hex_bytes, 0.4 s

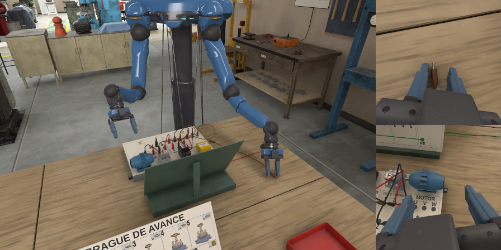R -314 626 979, 33 73 -60, -78 -14 -61, 92. L 403 825 894, 0 82 -58, -100 0 0, 36. Base. Camera 846, -1 51 86, 100 2 0

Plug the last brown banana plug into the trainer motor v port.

7FA7DE7F78437F67DA0008108047DF8008008009F3800800800
